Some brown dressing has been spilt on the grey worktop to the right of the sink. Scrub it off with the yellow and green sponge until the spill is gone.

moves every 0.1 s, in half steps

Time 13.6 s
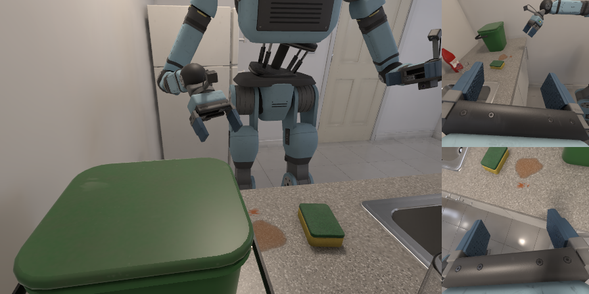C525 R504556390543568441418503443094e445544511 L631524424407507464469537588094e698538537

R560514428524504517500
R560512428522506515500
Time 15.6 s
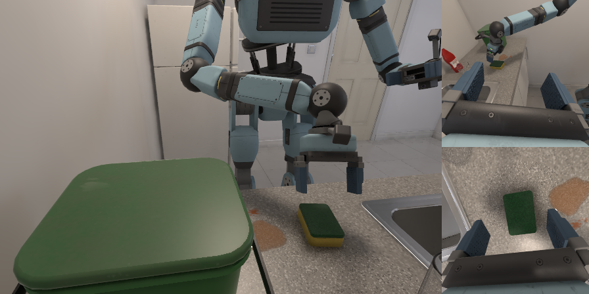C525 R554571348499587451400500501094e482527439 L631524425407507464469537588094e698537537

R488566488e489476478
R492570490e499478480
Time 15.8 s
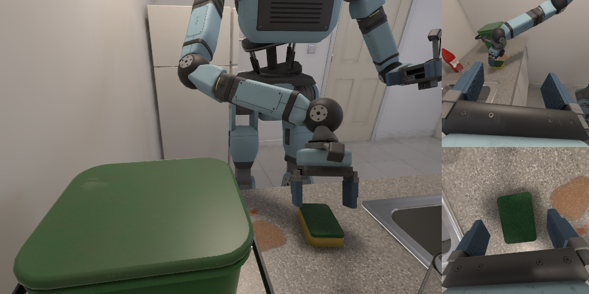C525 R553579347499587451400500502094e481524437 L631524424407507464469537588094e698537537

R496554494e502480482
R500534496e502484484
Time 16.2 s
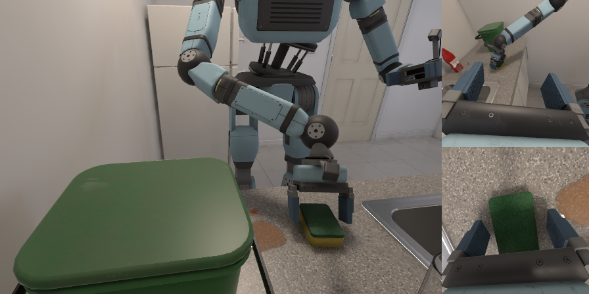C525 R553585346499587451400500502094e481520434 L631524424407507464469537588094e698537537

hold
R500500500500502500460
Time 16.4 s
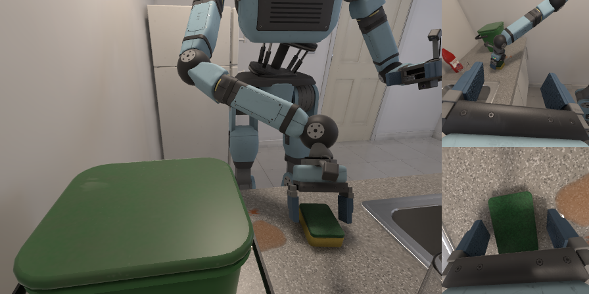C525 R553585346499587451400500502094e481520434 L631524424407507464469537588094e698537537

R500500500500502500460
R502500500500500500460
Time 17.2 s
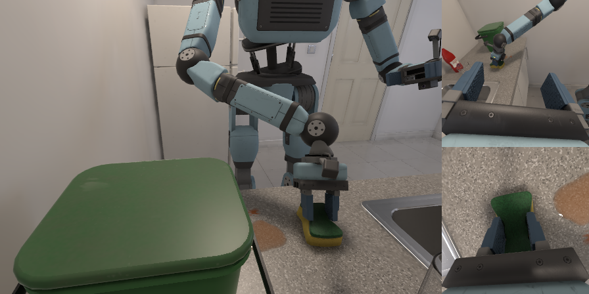C525 R552584346499587451400500503037e481520433 L631524424407507464469537588094e698537537

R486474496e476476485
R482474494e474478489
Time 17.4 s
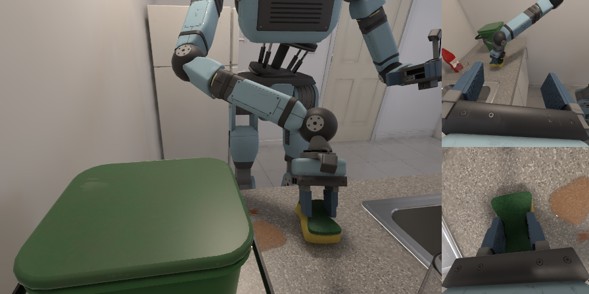C525 R551581346499587451400500502037e478517431 L631524424407507464469537588094e698538537

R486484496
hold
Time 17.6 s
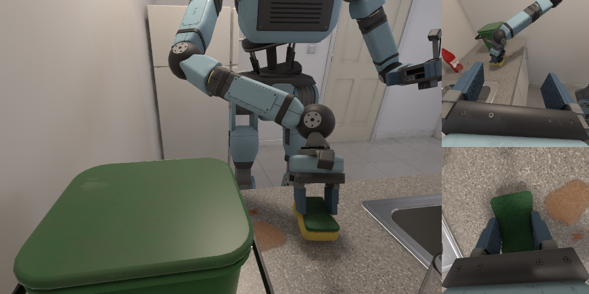C525 R550579345499587451400500502051e476516431 L631524424407507464469537588094e698538537

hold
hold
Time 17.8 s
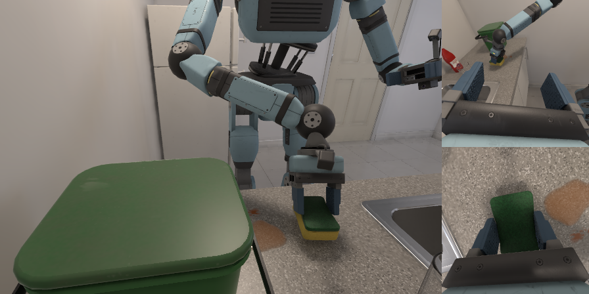C525 R550579345499587451400500502058e476516431 L631524424407507464469537588094e698538537

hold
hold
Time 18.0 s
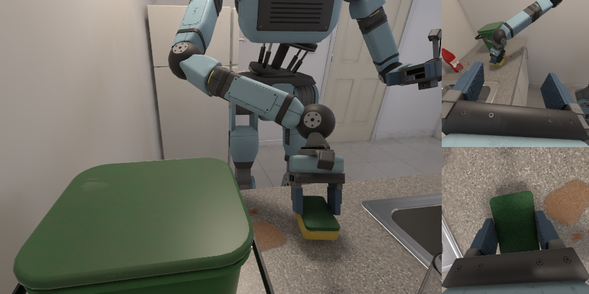C525 R550579345499587451400500502062e476516431 L631524424407507464469537588094e698537537

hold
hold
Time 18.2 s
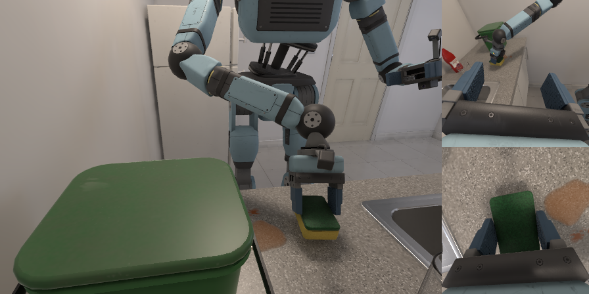C525 R550579345499587451400500502064e476516431 L631524424407507464469537588094e698537537

hold
hold
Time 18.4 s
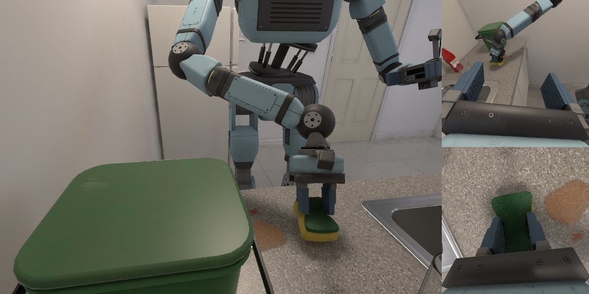C525 R550579345499587451400500502037e476516431 L631524424407507464469537588094e698537537

hold
R484500492
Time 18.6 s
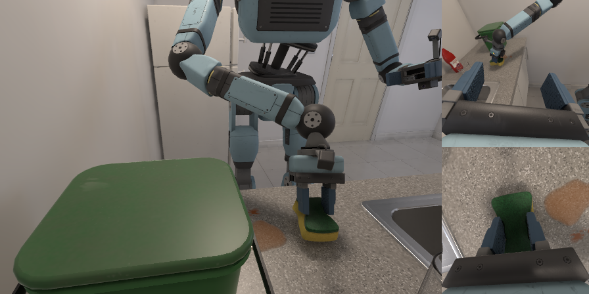C525 R549579345499587451400500502037e476516431 L631524424407507464469537588094e698537537

R468502485
R447506477
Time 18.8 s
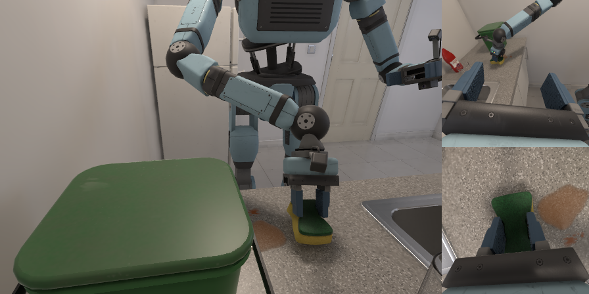C525 R546580343499587451400500503037e474515431 L631524424407507464469537588094e698537537

R437510474
R441522476
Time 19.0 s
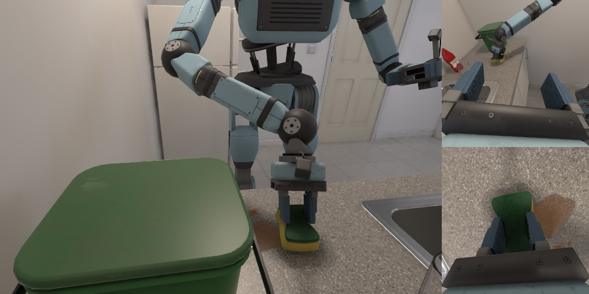C525 R537581340499587451400500502037e471514431 L631524424407507464469537588094e698537537

R453532481
R470530489
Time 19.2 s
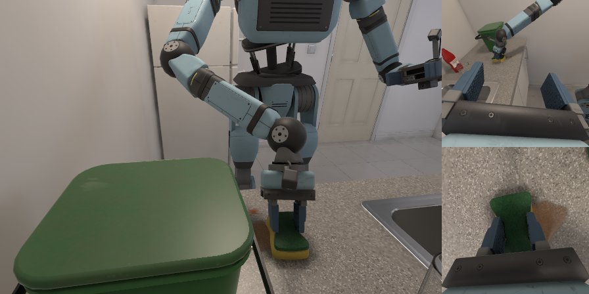C525 R533585338499587451400500502037e470515432 L631524424407507464469537588094e698537537

R478522493
R472518497
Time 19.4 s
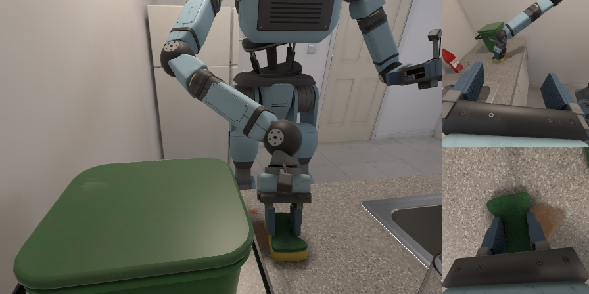C525 R531586337499587451400501502037e470515432 L631524425407507464469537588094e698537537

R458514503
R440512518
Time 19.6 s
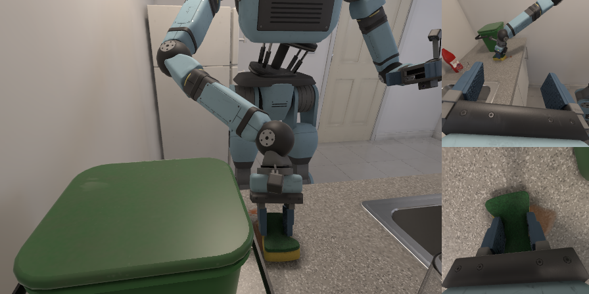C525 R527586338500587451400501502037e467515433 L631524425407507464469537588094e698537537

R431512532
R437510538
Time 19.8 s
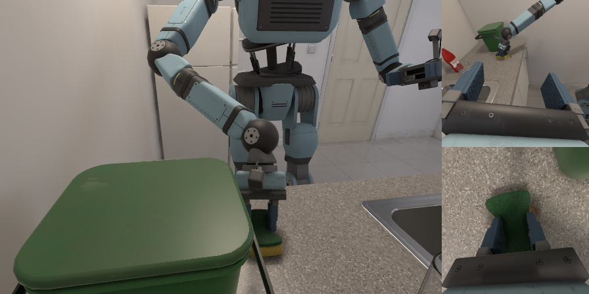C525 R521586341500587450400501502037e460515436 L631524424407507464469537588094e698538537

R457510535
R491510520
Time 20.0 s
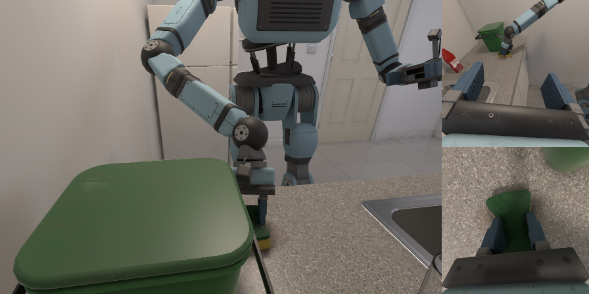C525 R517586344500587450400501502037e454515439 L631524425407507464469537588094e698538537

R522510503
R550510487
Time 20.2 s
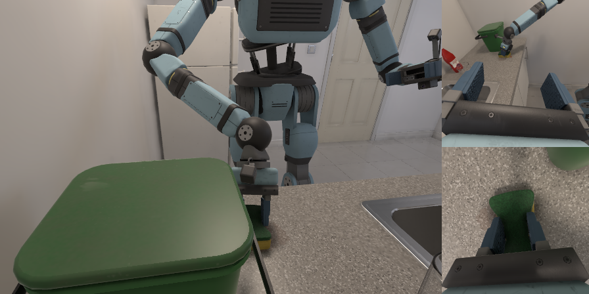C525 R519586344499587450400500503037e455515438 L631524425407507464469537588094e698538537

R567508472
R563508466
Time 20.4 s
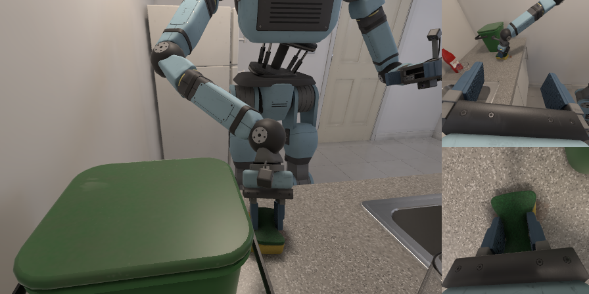C525 R526586341499587451400500503037e462516435 L631523425407507464469537588094e698538537

R545508467
R510508482
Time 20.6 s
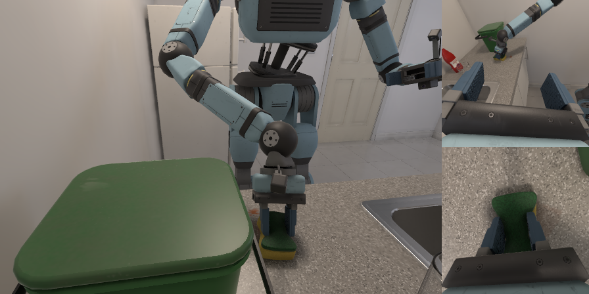C525 R529586338498587451400500503037e468516433 L631524425407507464469537588094e698537537

R478508499
R448508517
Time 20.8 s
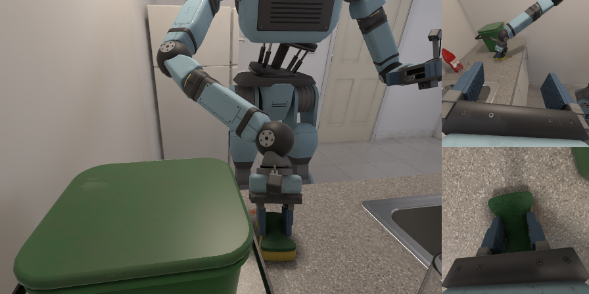C525 R528586338499587451400500502037e467515433 L631524425407507464469537588094e698537537

R433508530 L498500498
R439510536
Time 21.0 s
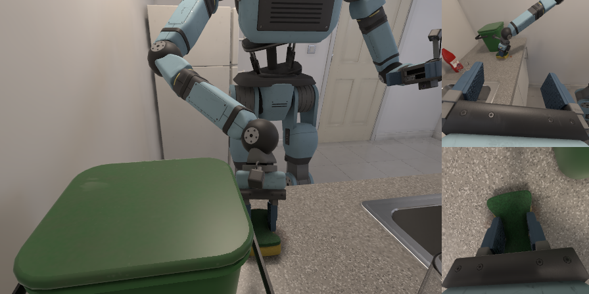C525 R521586341499587450400500502037e460515436 L631524425407507464469537588094e698537537

R459510535
R491508520
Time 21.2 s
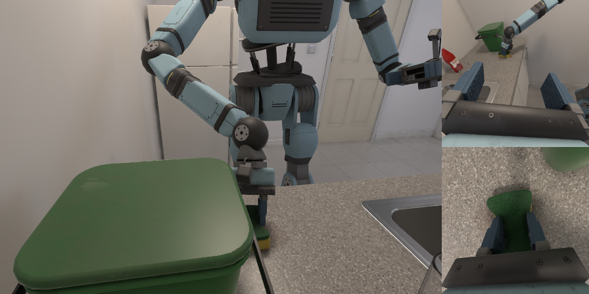C525 R517586344499587450400501502037e454515439 L631524425407507464469537588094e698538537

R522510503
R550510485
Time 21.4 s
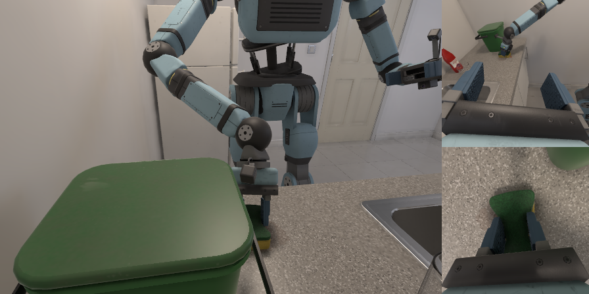C525 R519587344499587450400500503037e456515439 L631524425407507464469537588094e698538537

R567508472
R563508466
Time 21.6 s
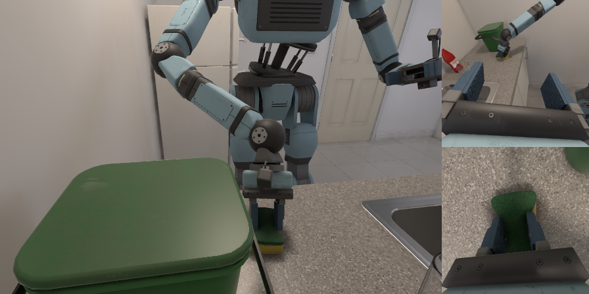C525 R525586342499587451400500503037e462516436 L631523425407507464469537588094e698538537

R549504467
R536492483
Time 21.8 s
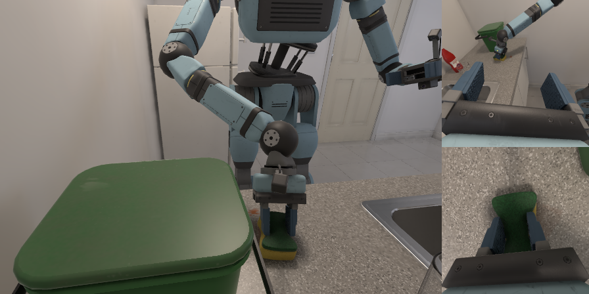C525 R531586338498587451400500503037e468516433 L631524425407507464469537588094e698537537

R532478501e510490488
R542468515
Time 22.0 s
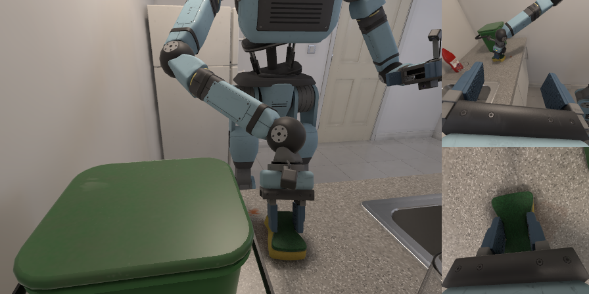C525 R534583338499587451400500502037e470515432 L631524424407507464469537588094e698538537

R559462522
R571474528
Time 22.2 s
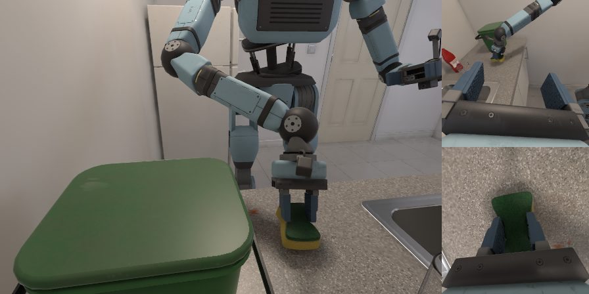C525 R541579341499587451400500503037e471514431 L631524424407507464469537588094e698538537

R573492528
R559500522
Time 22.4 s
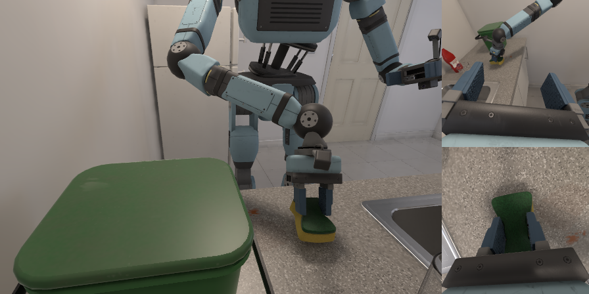C525 R549579344499587451400500502037e475515431 L631524424407507464469537588094e698538537

R540500515
R518500508
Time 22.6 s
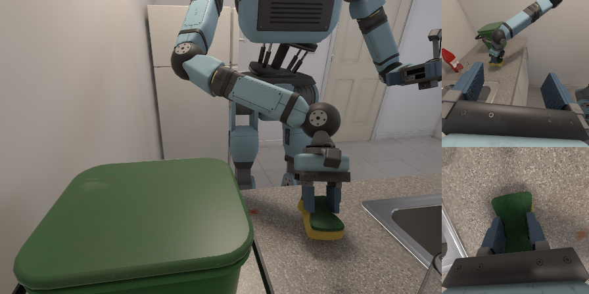C525 R552579345499587451400500503037e478516431 L631524424407507464469537588094e698538537

hold
hold
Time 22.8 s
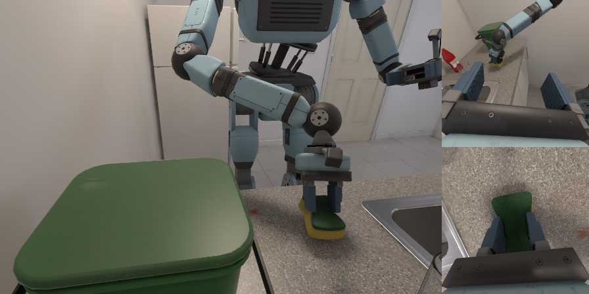C525 R553579346499587451400500502037e478516431 L631524424407507464469537588094e698538537

hold
hold
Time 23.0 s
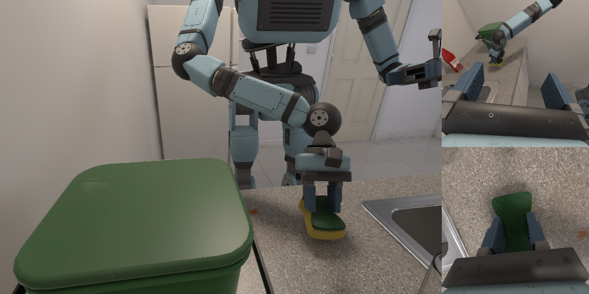C525 R553579346499587451400500502037e478516431 L631524424407507464469537588094e698538537

R500516500
R500528500
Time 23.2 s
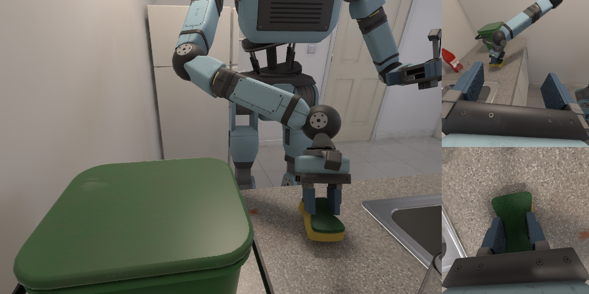C525 R553581346499587451400500503037e479516431 L631524424407507464469537588094e698537537

R500528502
R500522500500500500540
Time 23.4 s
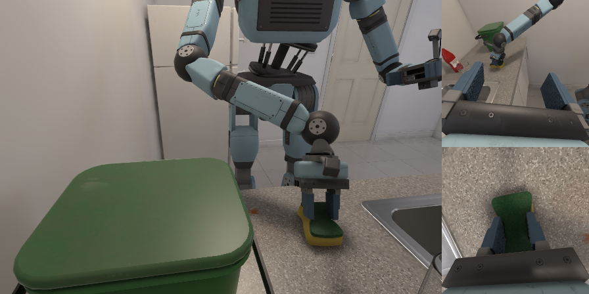C525 R553583346499587451400500503037e480517431 L631524424407507464469537588094e698538537

R500512500500500500540
R500504502500500500540
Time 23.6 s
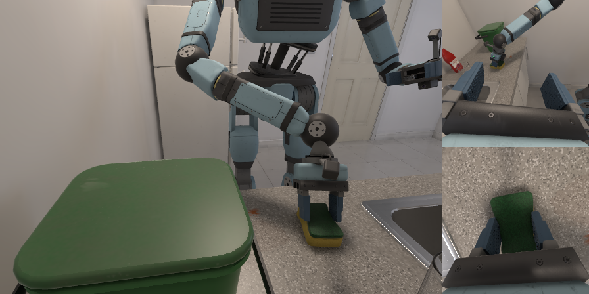C525 R553585346499587451400500503061e480518431 L631524424407507464469537588094e698537537

R500504500500500500540
R500500500500500500522
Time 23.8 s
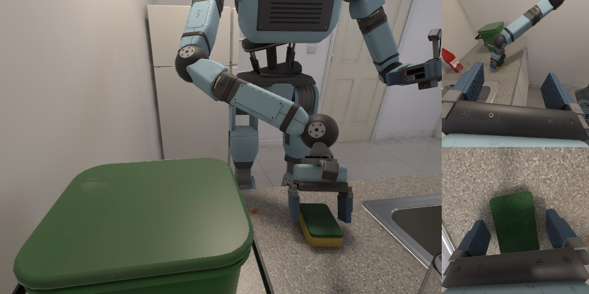C525 R553585346499587451400500503091e480518432 L631524424407507464469537588094e698538537

hold
R500500500
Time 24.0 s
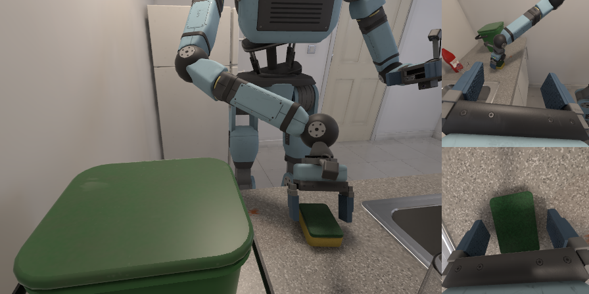C525 R553585346499587451400500503094e480518432 L631524424407507464469537588094e698538537

hold
hold
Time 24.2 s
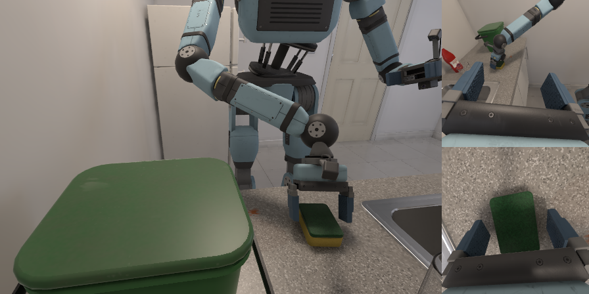C525 R553585346499587451400500503094e480518432 L631524424407507464469537588094e698538537

R500486504
R500470510
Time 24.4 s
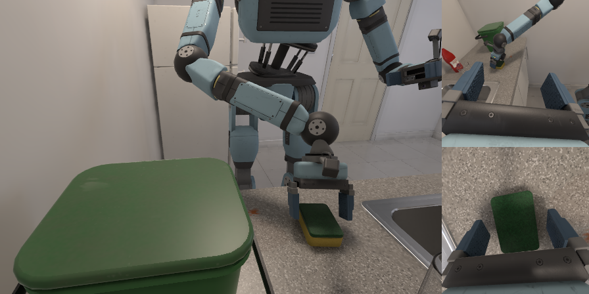C525 R553583347499587451400500503094e480518432 L631524424407507464469537588094e698538537

R499450520
R493438530502500500500
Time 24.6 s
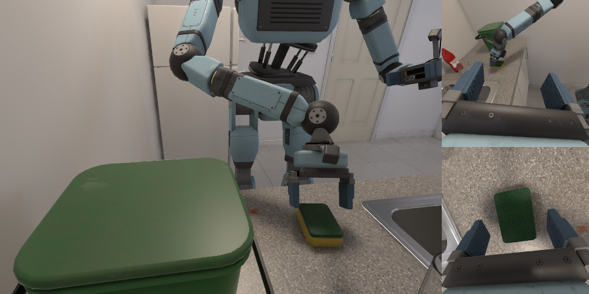C525 R553579348499587451400500503094e476517431 L631524424407507464469537588094e698538537

R487434540
R481436551502500500500
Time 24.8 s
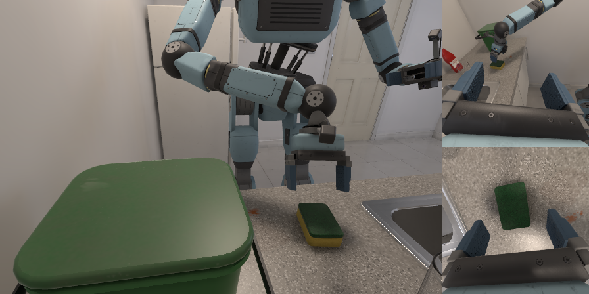C525 R551569354499587451400500502094e471515432 L631524424407507464469537588094e698538537

R478442561
R476446563502500500500
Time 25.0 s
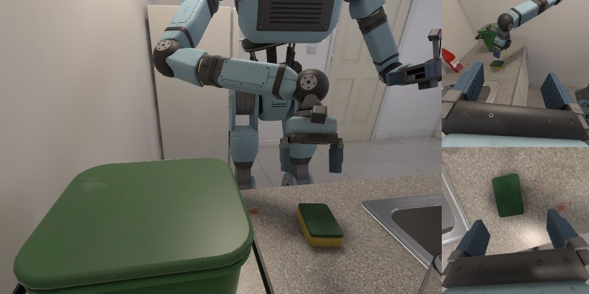C525 R549564359499588452400500502094e464514433 L631524424407507464469537588094e698538537

R477456555
R481464545502500500500
